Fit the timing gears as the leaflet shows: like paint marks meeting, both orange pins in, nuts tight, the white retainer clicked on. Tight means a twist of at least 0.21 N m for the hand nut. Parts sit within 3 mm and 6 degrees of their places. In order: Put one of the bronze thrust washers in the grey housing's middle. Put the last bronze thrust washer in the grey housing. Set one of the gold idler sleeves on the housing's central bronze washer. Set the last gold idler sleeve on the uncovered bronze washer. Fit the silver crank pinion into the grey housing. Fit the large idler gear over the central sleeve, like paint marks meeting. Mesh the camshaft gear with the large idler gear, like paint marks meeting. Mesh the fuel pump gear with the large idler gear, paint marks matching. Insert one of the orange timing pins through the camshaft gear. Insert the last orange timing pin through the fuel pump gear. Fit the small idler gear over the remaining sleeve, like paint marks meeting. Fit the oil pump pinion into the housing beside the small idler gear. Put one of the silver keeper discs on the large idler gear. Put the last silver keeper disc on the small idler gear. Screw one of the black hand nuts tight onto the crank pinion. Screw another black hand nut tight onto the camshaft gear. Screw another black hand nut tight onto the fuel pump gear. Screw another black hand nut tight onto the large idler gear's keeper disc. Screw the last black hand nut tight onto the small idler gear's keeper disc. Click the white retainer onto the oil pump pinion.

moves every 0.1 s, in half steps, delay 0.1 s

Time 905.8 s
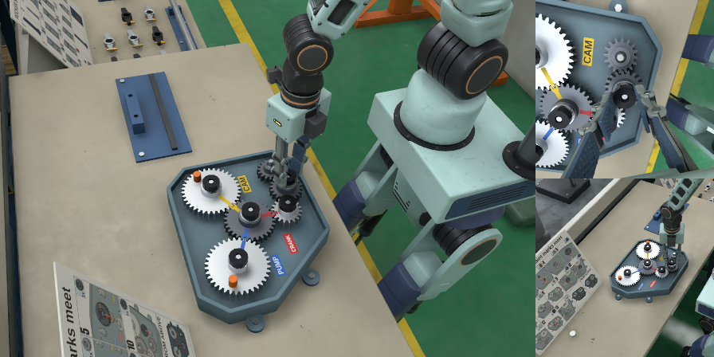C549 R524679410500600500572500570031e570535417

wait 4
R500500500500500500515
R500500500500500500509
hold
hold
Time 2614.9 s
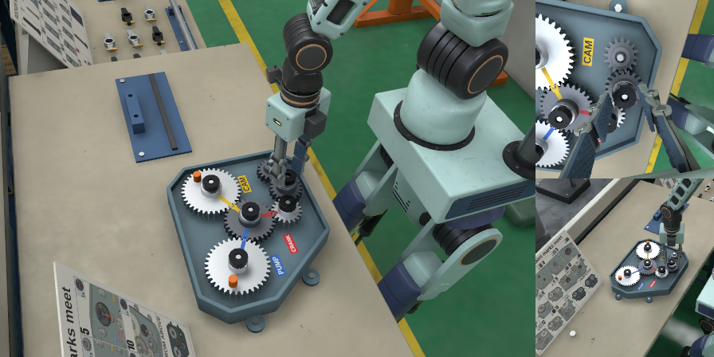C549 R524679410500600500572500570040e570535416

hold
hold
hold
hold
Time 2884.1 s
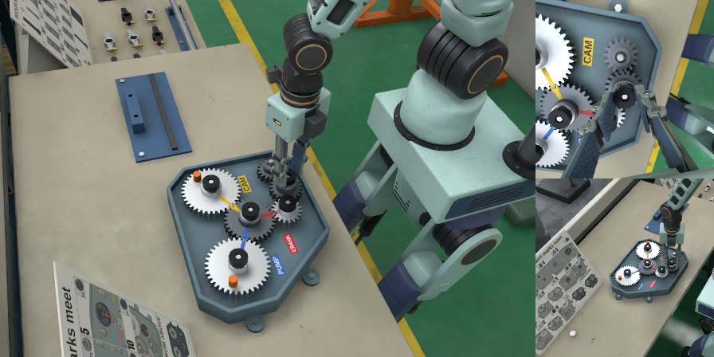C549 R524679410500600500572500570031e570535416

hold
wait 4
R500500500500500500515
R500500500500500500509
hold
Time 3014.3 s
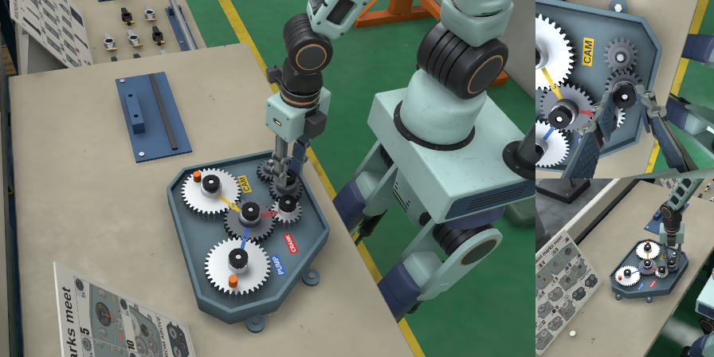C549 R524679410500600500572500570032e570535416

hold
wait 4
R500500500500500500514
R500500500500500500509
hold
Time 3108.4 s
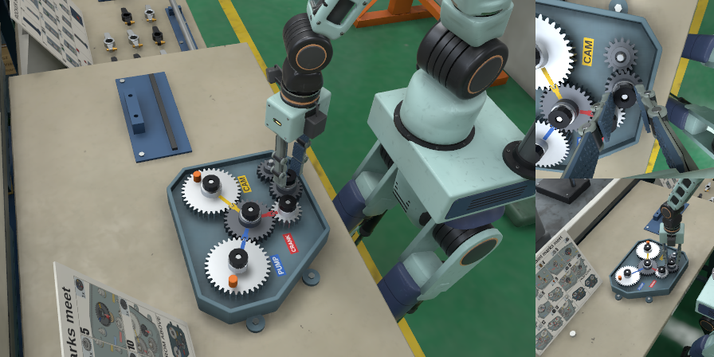C549 R524679410500600500572500570036e570535416

hold
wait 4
R500500500500500500478
hold
hold
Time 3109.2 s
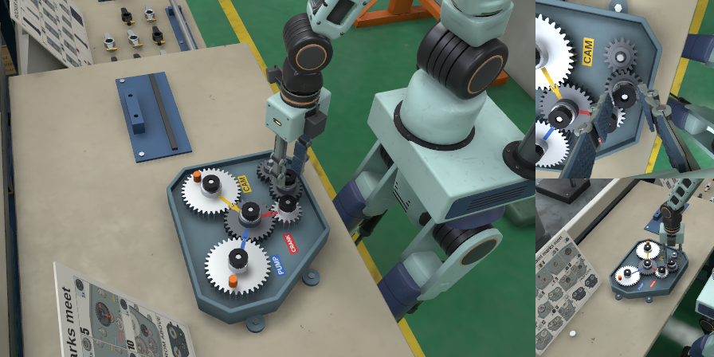C549 R524679410500600500572500570037e570535416

hold
hold
hold
hold
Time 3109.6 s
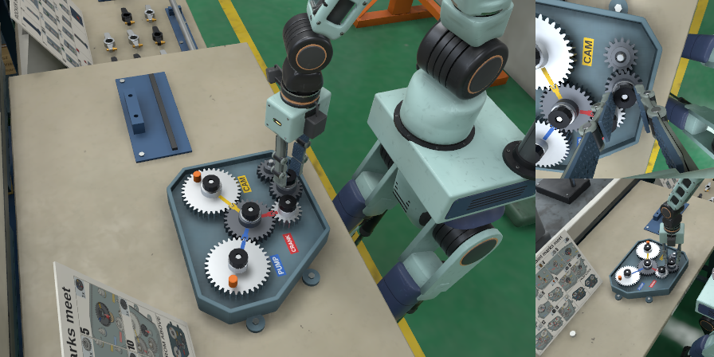C549 R524679410500600500572500570031e570535416

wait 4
R500500500500500500515
R500500500500500500509
hold
hold
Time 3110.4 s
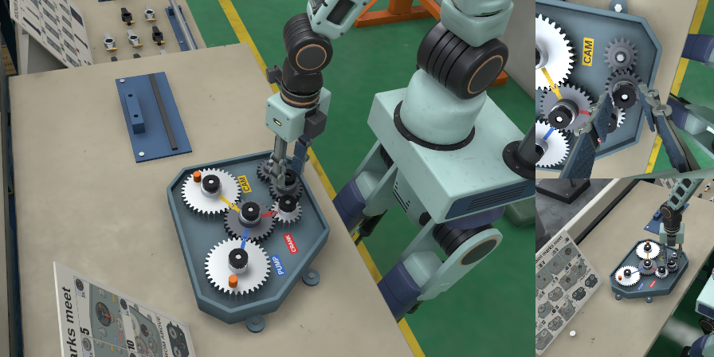C549 R524679410500600500572500570040e570535416

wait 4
R500500500500500500478
hold
hold
hold
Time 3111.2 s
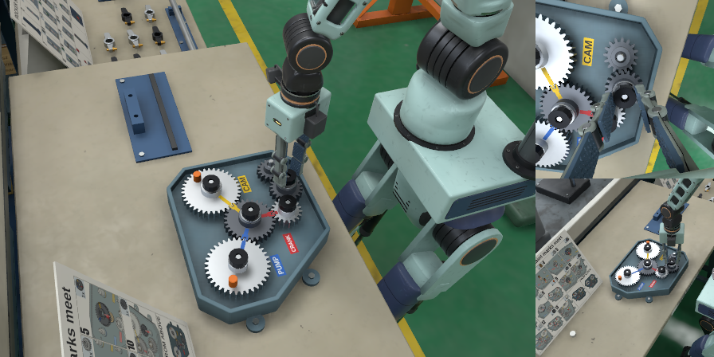C549 R524679410500600500572500570032e570535416

hold
hold
hold
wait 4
R500500500500500500514
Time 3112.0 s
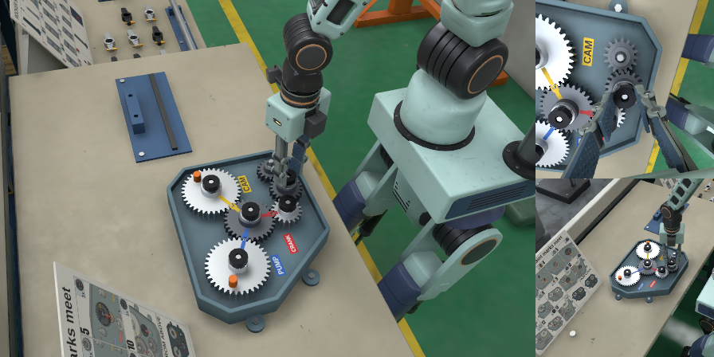C549 R524679410500600500572500570031e570535416

R500500500500500500509
hold
hold
hold
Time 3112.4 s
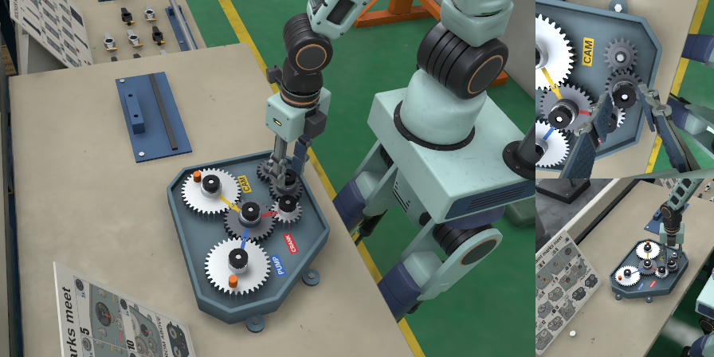C549 R524679410500600500572500570041e570535416

hold
hold
hold
R500500500500500500478
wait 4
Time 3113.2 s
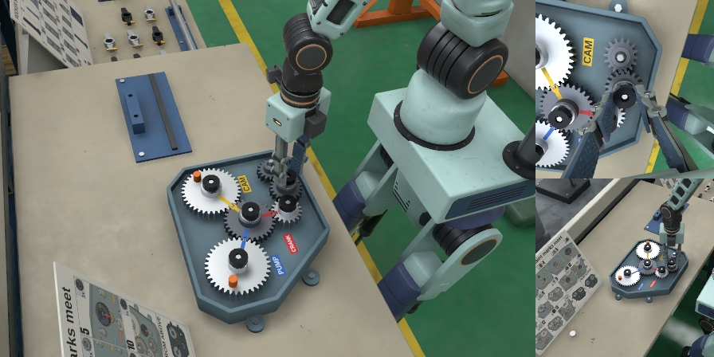C549 R524679410500600500572500570032e570535416

hold
hold
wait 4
R500500500500500500514
R500500500500500500509
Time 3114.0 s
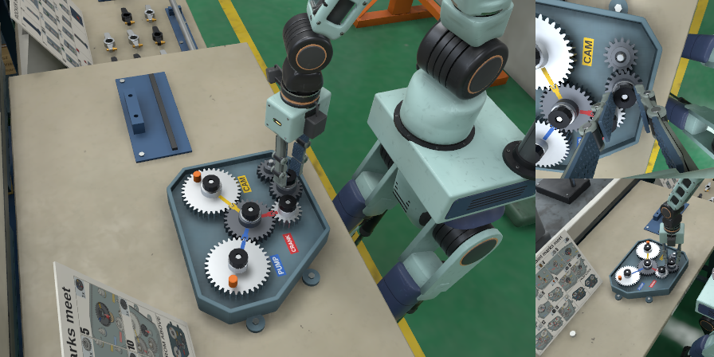C549 R524679410500600500572500570031e570535416

hold
hold
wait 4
R500500500500500500478
hold
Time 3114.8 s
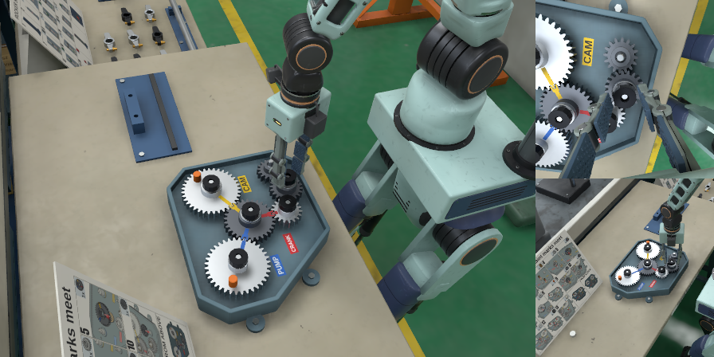C549 R524679410500600500572500570040e570535416

hold
hold
hold
hold
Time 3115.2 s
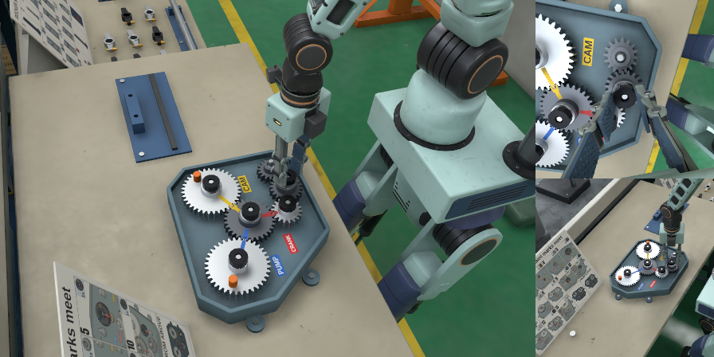C549 R524679410500600500572500570032e570535416

hold
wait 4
R500500500500500500515
R500500500500500500509
hold
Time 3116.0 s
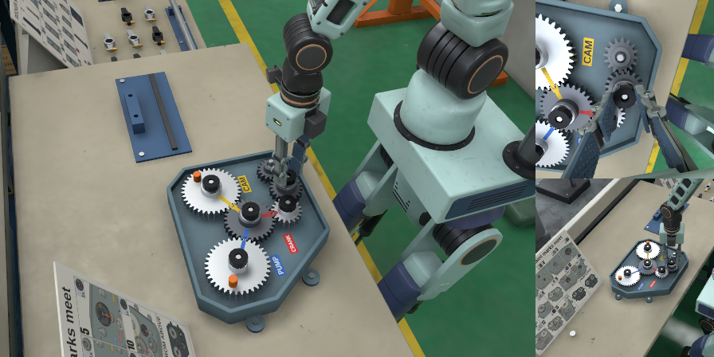C549 R524679410500600500572500570032e570535416

hold
hold
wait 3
R500500500500500500478
hold
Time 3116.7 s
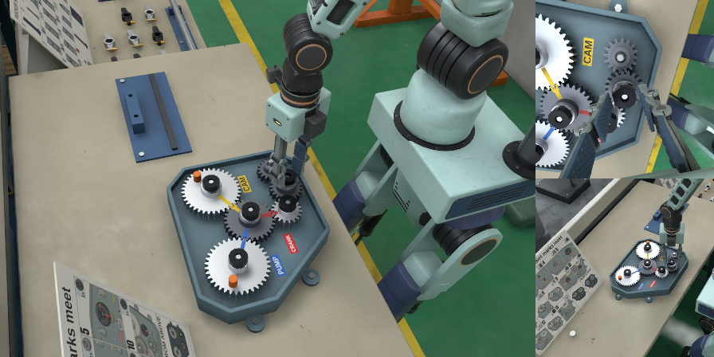C549 R524679410500600500572500570040e570535416

hold
hold
hold
hold
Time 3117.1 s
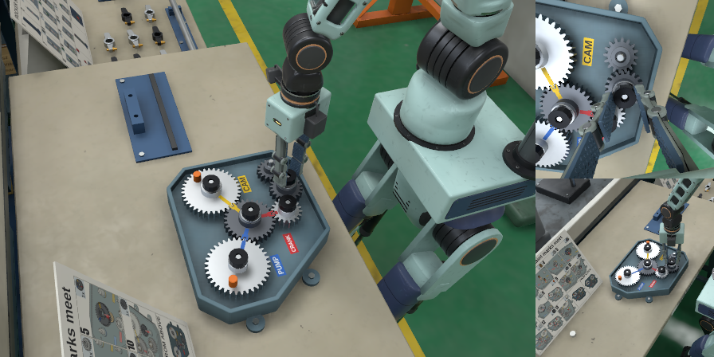C549 R524679410500600500572500570032e570535416

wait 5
R500500500500500500514
R500500500500500500509
hold
hold
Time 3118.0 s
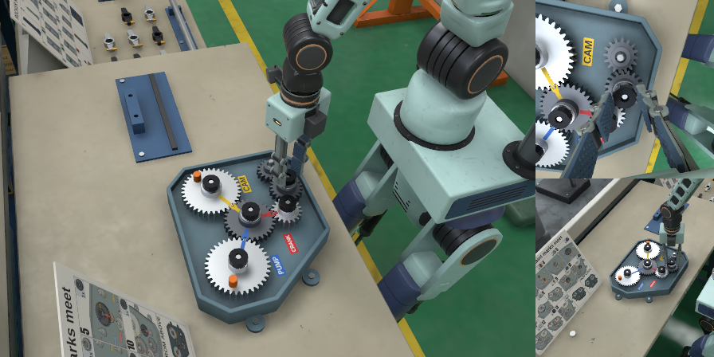C549 R524679410500600500572500570040e570535416

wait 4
R500500500500500500478
hold
hold
hold
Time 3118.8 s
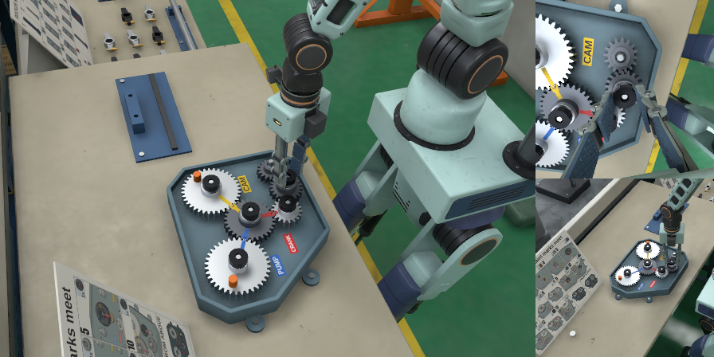C549 R524679410500600500572500570032e570535416

hold
hold
hold
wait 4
R500500500500500500514
